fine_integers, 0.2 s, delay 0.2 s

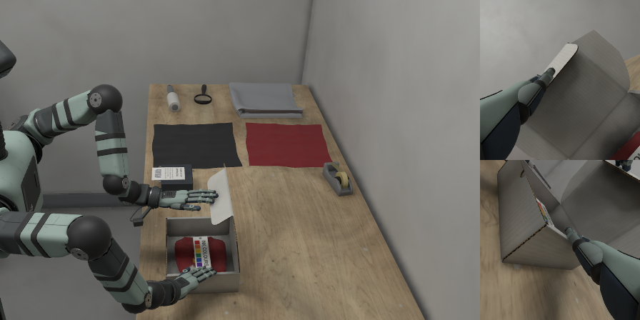R 543 -145 908, 25 24 -94, 65 67 34, 25, tips 48 87 62, 22 120 82, 4 130 84, -15 126 77. L 563 12 1057, 68 -9 -73, -72 10 -69, 25, tips 47 -87 62, 22 -119 82, 5 -132 83, -14 -123 80. Base. Camera 512 -1182 2041, 12 83 -55, 99 -10 6
54322,-14532,90788,11166,27426,4778,2538,4784,8708,6171,2245,12019,8182,391,12994,8438,-1476,12576,7672,56330,1166,105741,-16664,19134,-7577,2543,4694,-8729,6243,2237,-11907,8232,493,-13156,8262,-1410,-12294,7991,0,0,0

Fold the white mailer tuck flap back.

54209,-14558,90202,11257,27615,4453,2341,4680,8712,6363,2248,12015,8187,303,12824,8635,-1496,11589,8849,56604,1245,105001,-16831,19195,-7481,2310,4697,-8742,6253,2157,-11661,8481,258,-12845,8677,-1585,-11994,8384,12,6,2
